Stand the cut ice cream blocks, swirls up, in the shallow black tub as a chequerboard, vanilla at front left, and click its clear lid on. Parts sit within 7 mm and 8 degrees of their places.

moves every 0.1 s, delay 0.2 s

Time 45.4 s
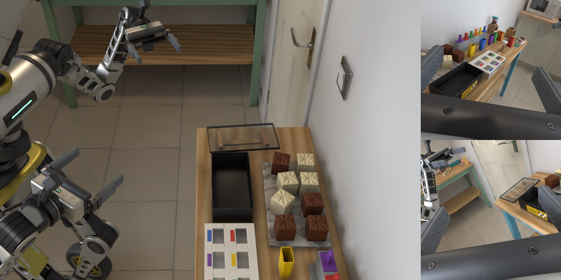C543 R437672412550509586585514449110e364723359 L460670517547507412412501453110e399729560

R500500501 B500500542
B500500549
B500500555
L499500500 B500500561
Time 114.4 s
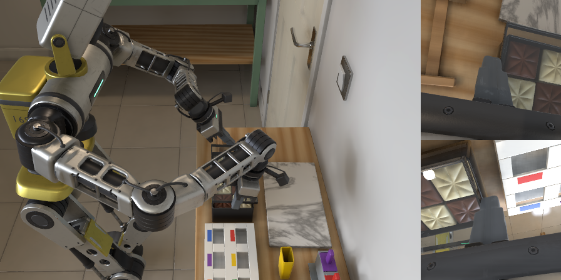C543 R511736431477597496500496400000e466682390 L513737493559580498501497400000e470715562

R494504497501500500500 L495502493e504497497
R495504498502500498500 L496501494501501498500e505496497
R498505500503500496500 L498501496502501496500e505495498
R499506501503500496500 L499501497501500496500e504494499
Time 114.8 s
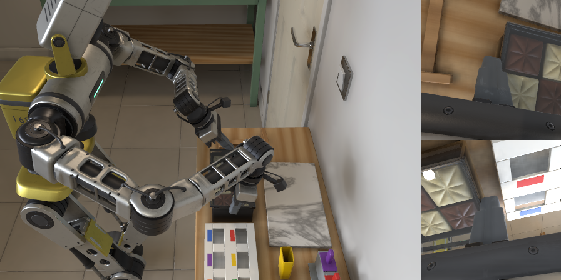C543 R510739430478598497500497400000e465684388 L512740492560580499500498400000e471713562

R499506502502500497500 L500501498501500496500e504494499
R500504502502500498500 Le504494500
R500502502 L500500499
R500501498 L501500503500501500500e503492505
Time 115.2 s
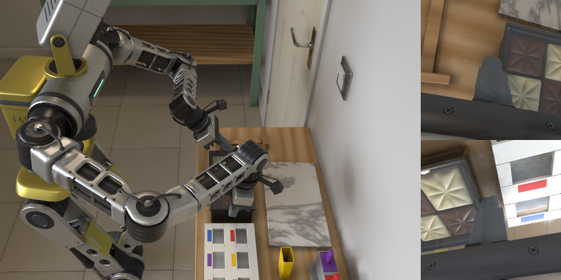C543 R510741430483599500500500400000e463685385 L512740491565576501501500400000e473711562

R500499495 L500499506e503489508
R500494495 L500494505e504489506
R500489498 L500489502e506489502
R500487500 L500487501e507488500
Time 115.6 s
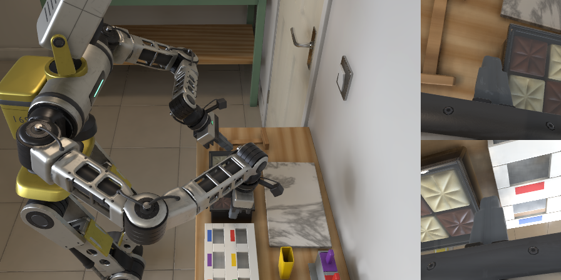C543 R510740429483599500500500400000e462684384 L512739493565576500500500400000e474707564

R498487502 L502487499e508487498
R489492510 L510492490e512484491
R481498519 L518497482e516481484
R478501523 L522500479e516481481
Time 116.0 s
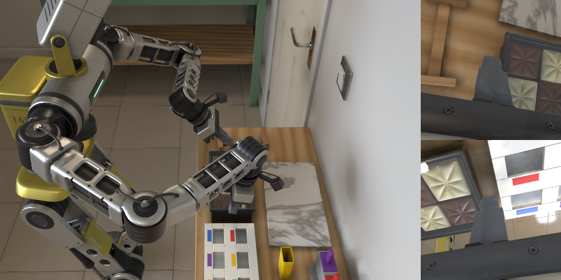C543 R508735430483599500500500400000e462682383 L513734491565576500500500400000e478701563

R479503521 L520502481e511489482
R486507514 L513506488
R494510506 L505510495
R498507502 L501508498
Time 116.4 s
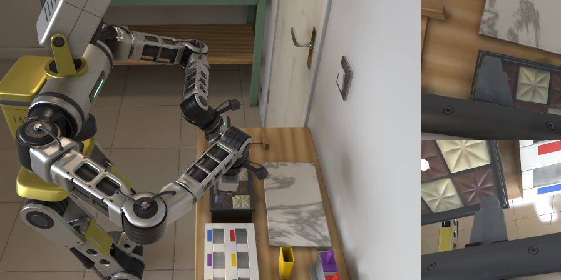C543 R500737439483599500500500400000e462684384 L521735484564576500500500400000e483696556

hold
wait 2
R500504500 L500504500
R500506500 L501506500
R500508500 L502507500
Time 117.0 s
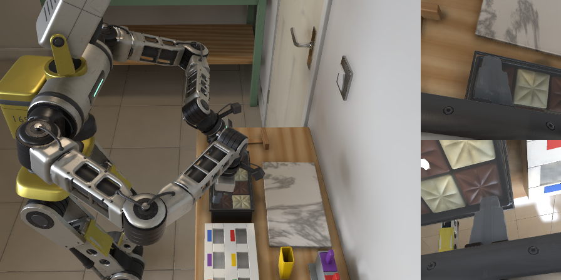C543 R499738439483599500500500400000e462685384 L522737483565576500500500400000e483697555

R500509500
L502507500
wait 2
R499489500 L501488500
R498470499500500501540 L498470501500500501540
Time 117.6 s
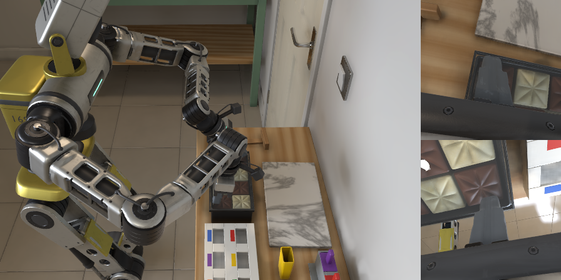C543 R499738439484599500500500400000e462685384 L522737483565576500500500400000e483697555

R490457494500500500540 L490458508500500500540e506475508
R479458490500500500540e491473482 L481459517500500500540e504468515
R472464487500500500540e486472478 L477464522500500500540e500468520
R468468485500500500540e481472476 L474468524500500500535e497467522
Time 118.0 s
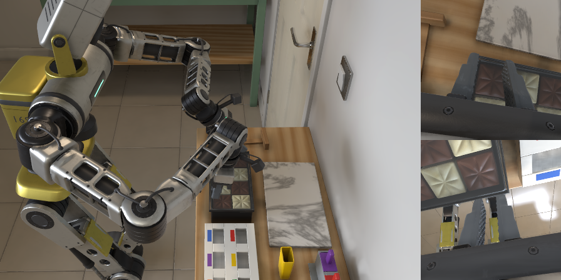C543 R496725438483599500500500400040e460677380 L519724486565576500500500400053e485688558

R466470484500500501521e479476478 L472470525e494466523
R468472485e480483481 L473472525e491465522
R476478488e484485486 L480478519e492471517
R484485492e488484491 L487486513e493482510
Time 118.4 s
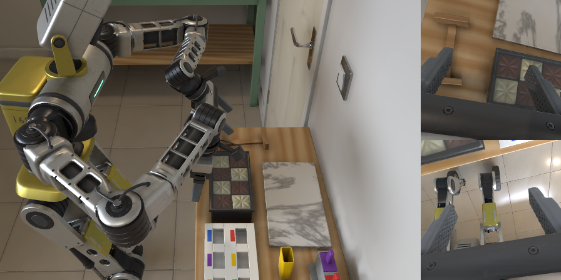C543 R482711431484599500500500400090e451667370 L508710496565576499499500400090e482673569

R492493497e494491496 L493494507
Re498498498
R500500500
hold
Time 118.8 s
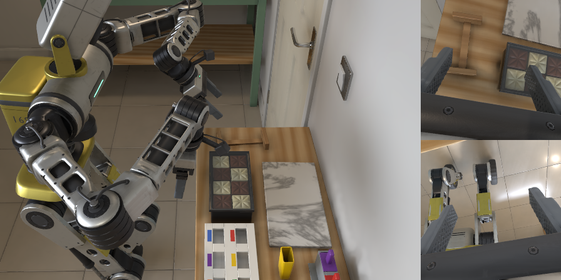C543 R476706429483599500500500400090e448663368 L503704501565576500500500400090e481669572

hold
L500500500
hold
hold
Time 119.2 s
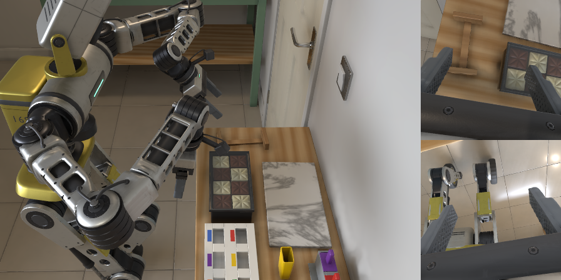C543 R476706429483599500500500400090e448663368 L503704501565576500500500400090e481669572

hold
hold
hold
hold
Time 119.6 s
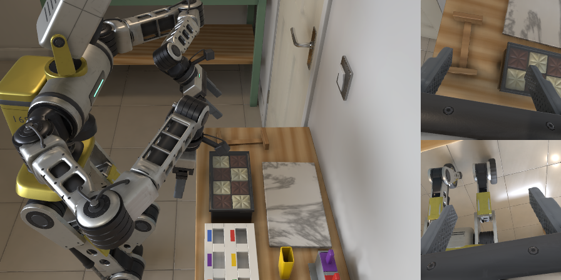C543 R476706429483599500500500400090e448663368 L503704501565576500500500400090e481669572

done
